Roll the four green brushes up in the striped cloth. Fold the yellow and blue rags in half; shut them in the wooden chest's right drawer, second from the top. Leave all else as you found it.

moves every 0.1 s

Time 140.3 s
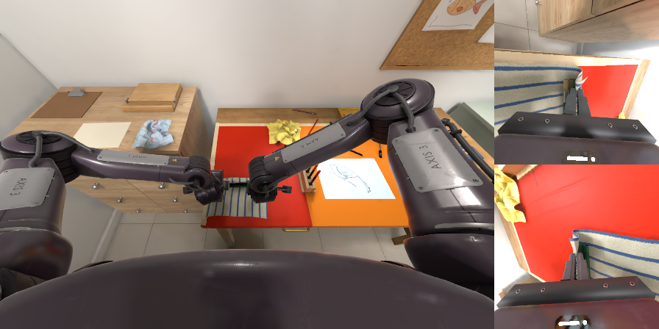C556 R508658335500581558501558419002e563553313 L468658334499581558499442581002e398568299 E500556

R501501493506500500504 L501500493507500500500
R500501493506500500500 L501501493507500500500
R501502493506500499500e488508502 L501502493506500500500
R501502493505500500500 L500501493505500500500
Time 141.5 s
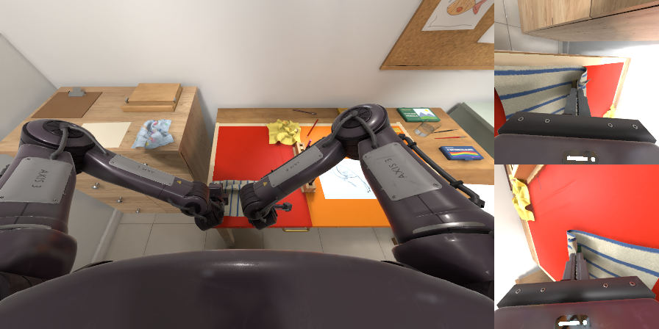C556 R508661329499569573501573431002e555565313 L468661328499568573499427568002e404566303 E500556

hold
L501499499
hold
hold
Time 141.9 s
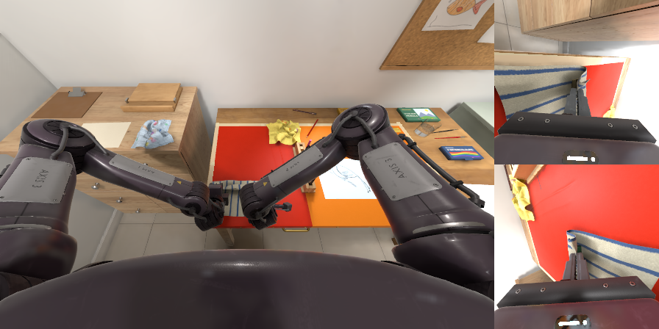C556 R508661329499569573501573431002e555565313 L469661328499568573499427568002e404566303 E500556

R501500498501500500500 L500500498
R501501497 L500501498
R500502496 L501503497
R500503495501501500500 L501503496
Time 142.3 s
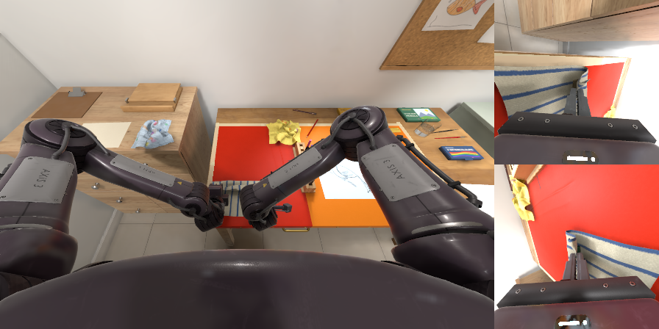C556 R508662328499568573501573432002e555566313 L469662328499568573499427568002e405566304 E500556

R501503496 L501503497
R501501497 L500502498
L500500498
hold
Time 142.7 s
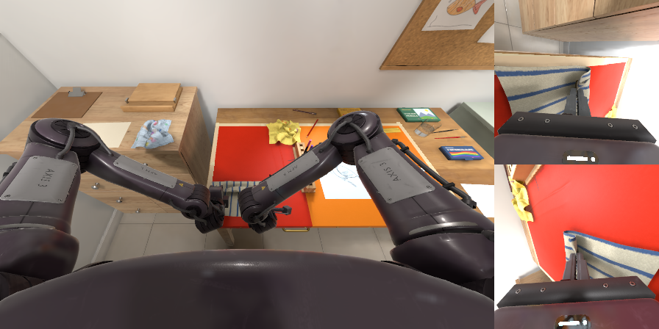C556 R508663327500568574501574432002e555568312 L469663327499568573499427568002e406566304 E500556

hold
hold
hold
hold
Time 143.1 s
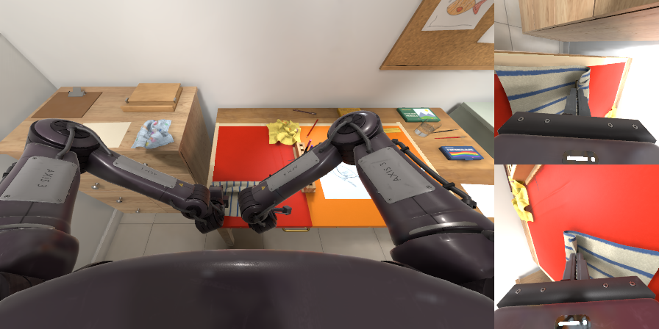C556 R508663327500568574501574432002e555568313 L469663327499568573499427568002e406566304 E500556

hold
L500500499500500500514
hold
hold
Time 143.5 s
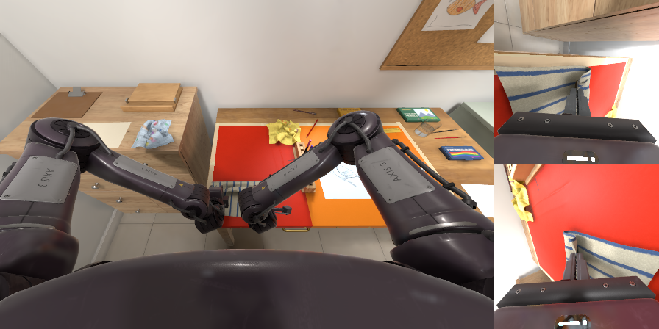C556 R508663327500568574501574432002e555568313 L469663327499568573499427568002e406566304 E500556

hold
hold
hold
hold
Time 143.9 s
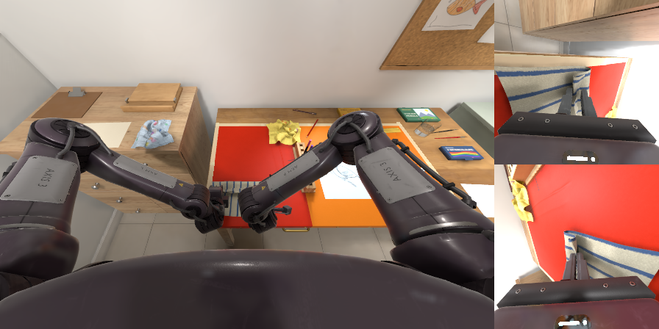C556 R508663327500568574501574432002e555568313 L469663327499568573499427568016e406566304 E500556

L501499499
hold
hold
L500498498
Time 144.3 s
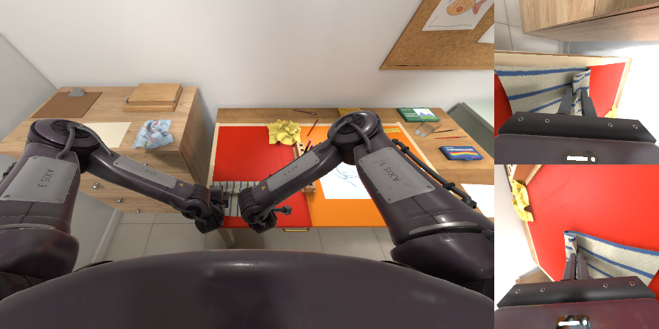C556 R508663327500568574501574432002e555568312 L469663327499568573499427568016e406566304 E500556

L501496496499501499500
L501495493497502498500
L501493491496502498500
L500492491495502498500
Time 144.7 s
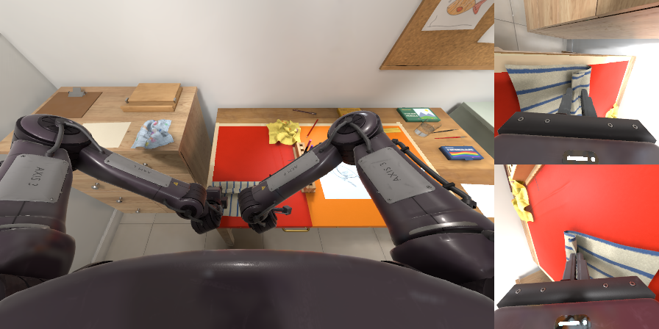C556 R508663327500568574501574432002e555568312 L469660324503572570499430572016e404563303 E500556

L501491493494503497524
L502491495492503496500
L502492497490502497500
L502492499489502497500e481499486
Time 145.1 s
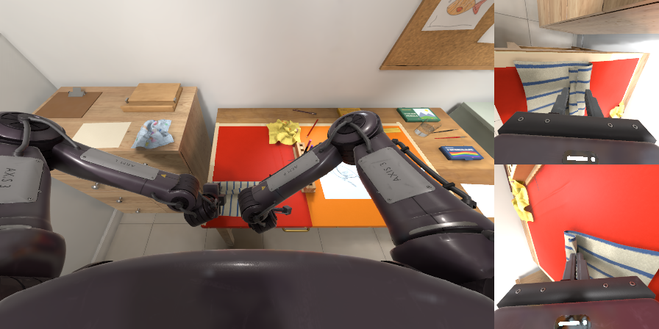C556 R508662327500568574501574432002e555568313 L469657322509580559499441581038e397559300 E500556

Re498495501 L502493501489502497500e482502487
L502494503489502497500e488498489
L502496504488501497522e493495495
L503498505488501498500e498496499
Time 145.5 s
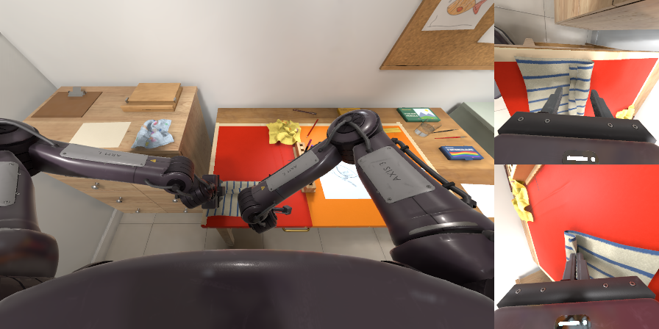C556 R508662327500568574501574432002e554568313 L470655324514589543498456590061e392558295 E500556

L504498505489501498500e500494502
L503499505489501497500e501493501
L503500505488501497500e502495502
L503501505488501497500
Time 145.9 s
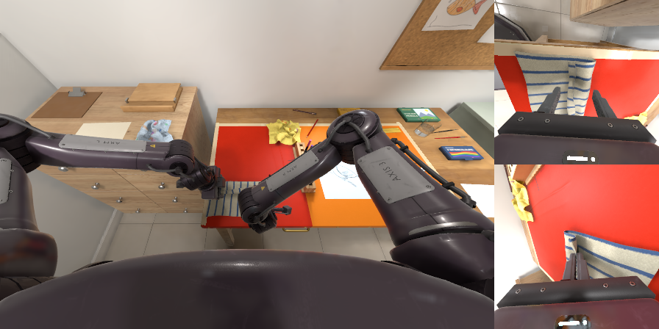C556 R508663327500568574501574432002e554568313 L471655327519595527498473596062e392555296 E500556

L504500505488501497500
L504500505488500497500
L504500506489500497500
L503500504490501498500
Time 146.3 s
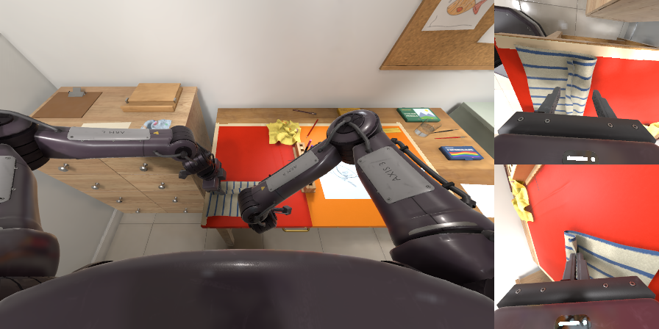C556 R508663327500568574501574432002e554568313 L472655329524597509498491600062e394555297 E500556

L502500503492501498500
L502499503494500498500
L501499501496500499500
L501499500
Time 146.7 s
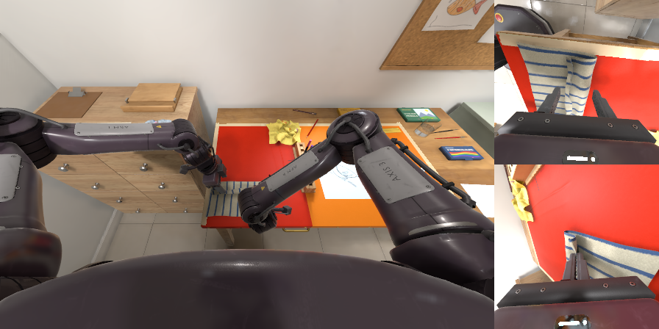C556 R508663327500568574501574432002e554568312 L473655330526597501499500600062e396556298 E500556

hold
L501499499500500500500
hold
hold
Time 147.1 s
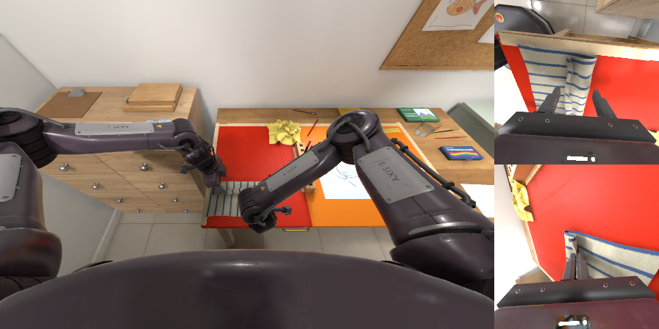C556 R508663327500568574501574432002e554568312 L473655331526597501499500600062e396556299 E500556

R500500499500500500514
hold
R501499498
hold
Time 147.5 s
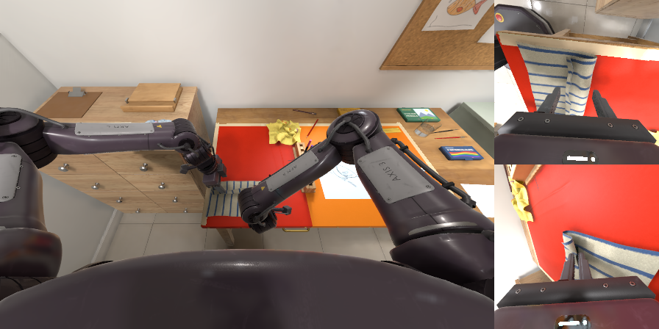C556 R508663327500568574501574432014e554568312 L473655330526597501499500600062e396556299 E500556

hold
hold
hold
hold
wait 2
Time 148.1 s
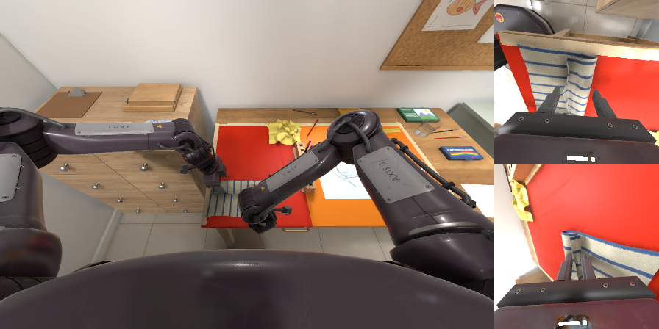C556 R508663327500568574501574432016e554568312 L473655330526597501499500600062e396556299 E500556

R500498497499499501500
R500496495498499502500
R500494493497499502500
R500493492497498502500
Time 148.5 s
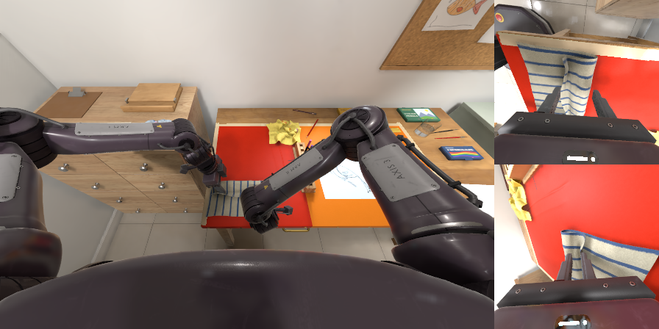C556 R508662326497570572500572430016e556565313 L473655330526597501499500600062e396556299 E500556

R500492491495497503500
R500491491493497503529
R499491493491497503500
R498492496490497504500e523473499
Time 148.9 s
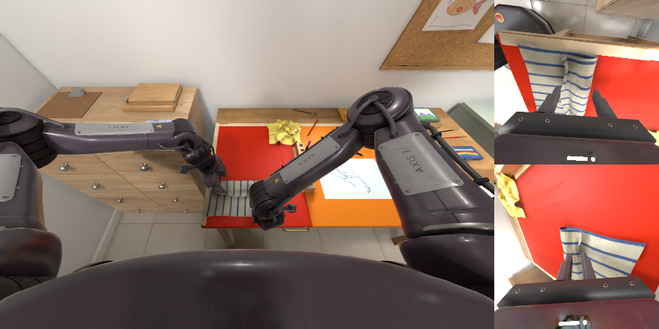C556 R508658323491577564500564423016e561555314 L473655331526597501499500600062e396556299 E500556

R498493499489497504500e532481495
R498494501489497504500e537491492 L501500499
R497495502489498504500e533497491
R497497503488498504536 L501501499500500500516
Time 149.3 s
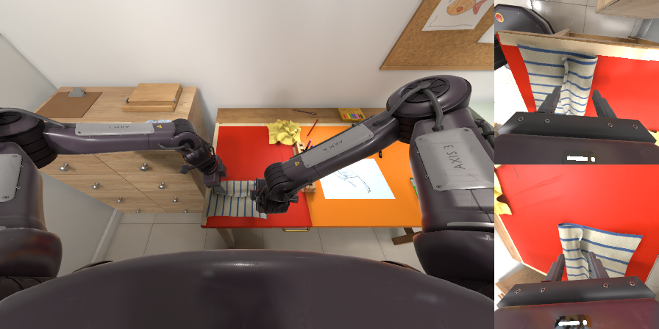C556 R506656323484585549500550413045e575550311 L473656330526597501499500600062e396556299 E500556

R496499504488498504500 L500501499500500499500
R496500505488498504500 L500501498
R496501505488499504500 L500501498500500499500
R496501505489499504500 L501502499500500499500
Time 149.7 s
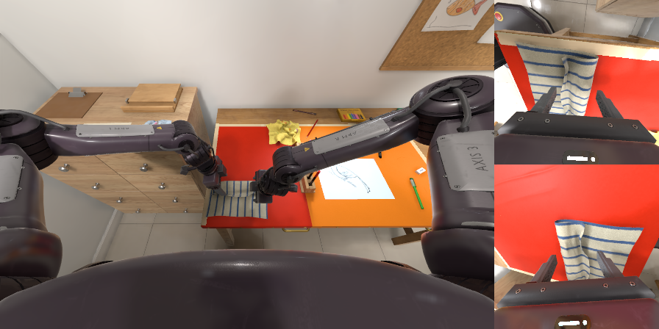C556 R504656325478592532500533406078e581548308 L473657330527596501499500600078e395556298 E500556

R496502505489499503500 L501502499500500499500
R497502505488500503500 L501501499500500499500
R497502505488500503500 L501501499500500498500
R497502505488499503500 L501501499
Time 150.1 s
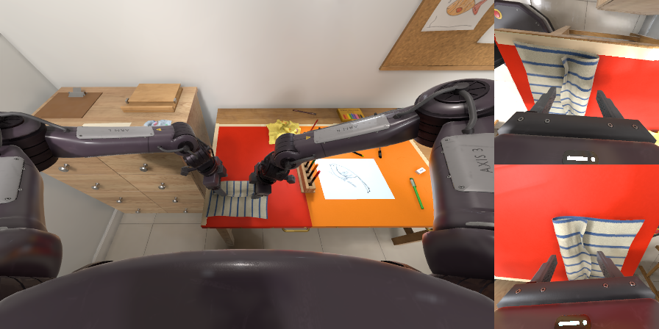C556 R503657328473595515500515401078e583549308 L473658330529596500499500600078e395557298 E500556

R497502504490499503500 L500501499500500499500
R497501503492499503500e495500502 L501501499
R498500502494500502500
R499499502496500501500 L501500499
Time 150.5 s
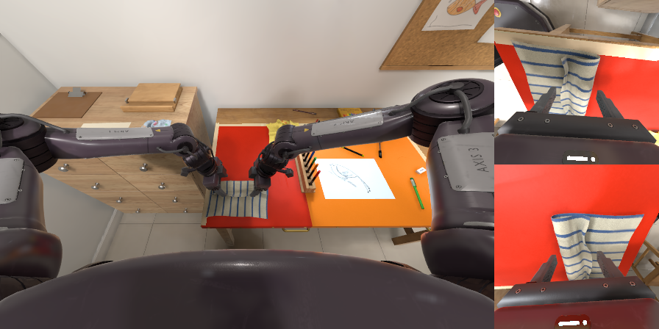C556 R501658330469595502500502400078e581549308 L474658330530595500499500600078e394558297 E500556

hold
hold
R500500499500500500500
hold
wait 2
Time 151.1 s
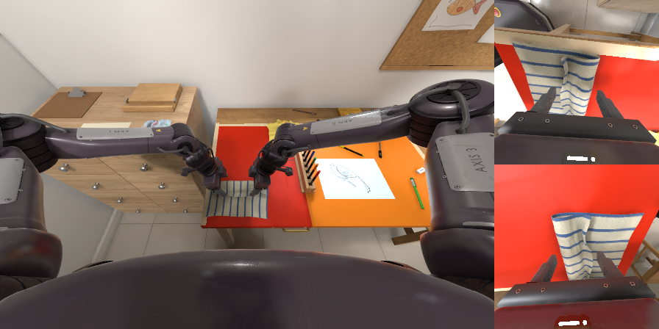C556 R501658330469595500501500400078e581550308 L474658330530595500499500600078e394558298 E500556

R501501499500500500506 L500501499500500499506
R501503499 L500504499
R500506499 L500506499
R500508500 L500507499
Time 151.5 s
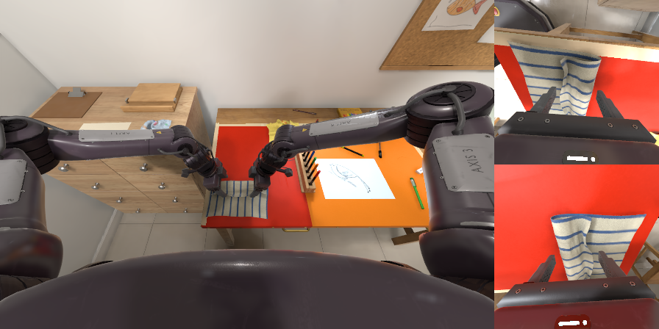C556 R501660330469595500501500400084e581551309 L474660330531595500499500600078e394559297 E500556

R501509500 L500508499
R501509500 L500509499
R501509499 L500509499
R501509499 L500508499
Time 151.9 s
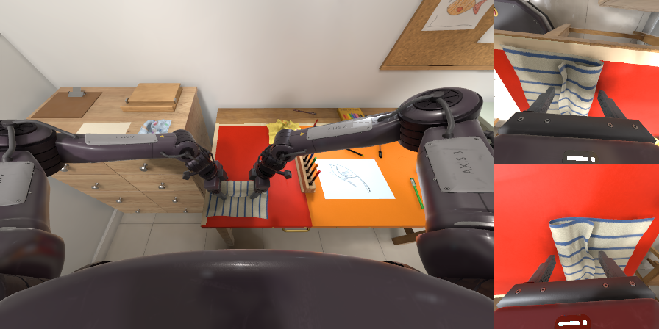C556 R501665330469595500501500400084e580553309 L473665330531595500499500600084e395561298 E500556

R501507499 L500506499
R500504499 L501504499
L501502499
R500500499
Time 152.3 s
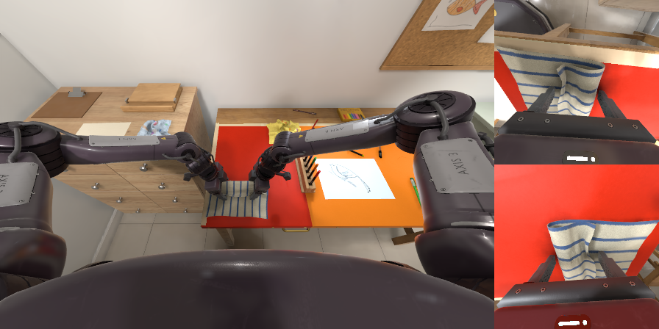C556 R501666331469595500501500400084e579555309 L474667330531595500499500600084e396562298 E500556

hold
hold
R500499500500500500497 L500499501500500500497
R501499501 L500499502
R501499502 L501499502
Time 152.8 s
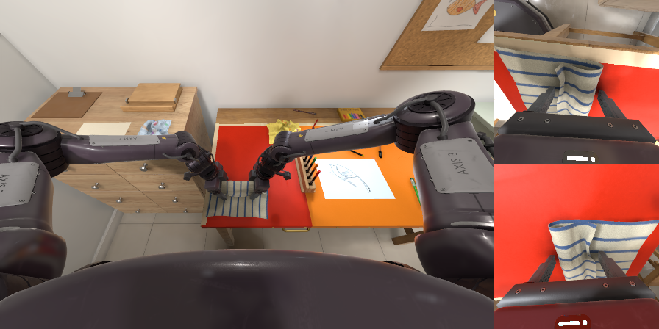C556 R501666331469595500501500400084e579555309 L473666331531595500499500600084e396562298 E500556

L501499501
R500499501500500500497 L500499501
R500500502 L500499501501500500497
R500500502500500500497 L500499502
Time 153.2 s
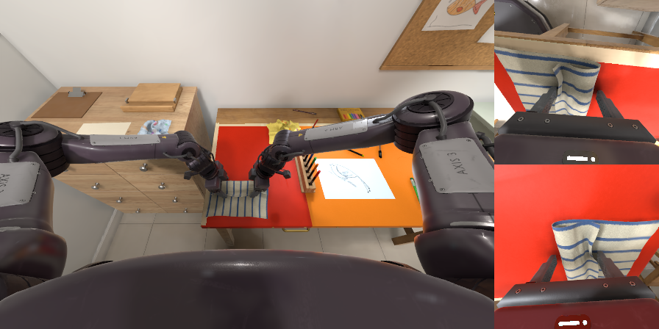C556 R501666332469595500501500400076e579555309 L474666332531595501499500600078e396562298 E500556

R500499501 L500500502500500500497
R501499501500500500497 L501500501
R501499502 L501499501500500500497
R500499502500500500497 L500499502
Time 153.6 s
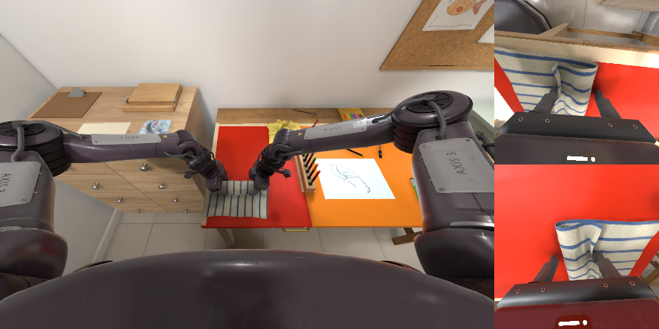C556 R501666333469595499501500400070e578555309 L474666333531595500499500600072e397562299 E500556

R500499501 L500499502500500500497
R501500500501500500497
L500499499500500500497
R500500499500500500497
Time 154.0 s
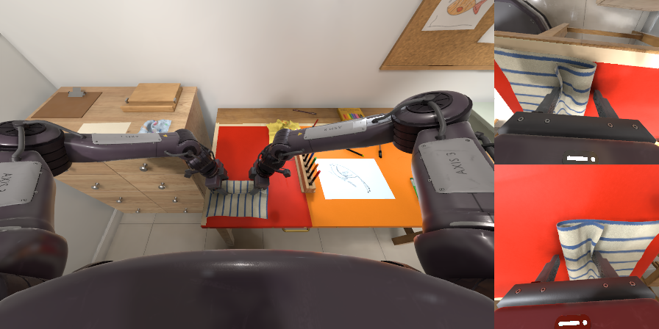C556 R501666334469595500501500400064e578555309 L474666333531595500499500600066e397562299 E500556

R500499499 L500499499500500500497
R500499499500500500497
L500500499500500500497
R501499499500500500497 Le502497502
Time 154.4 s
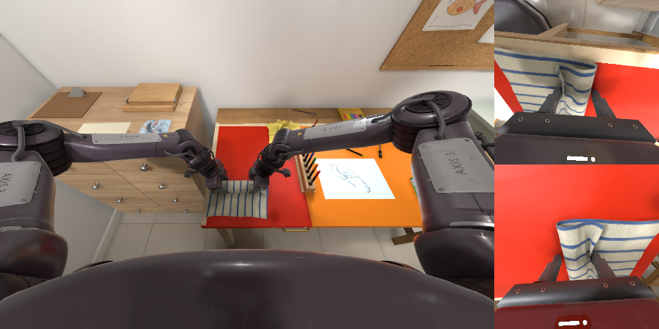C556 R501666334469595500501500400058e578555309 L473667333531595500499500600060e397562299 E500556

L501499499500500500497
R500499499500500500497
L500499499500500500497
R500500499500500500497
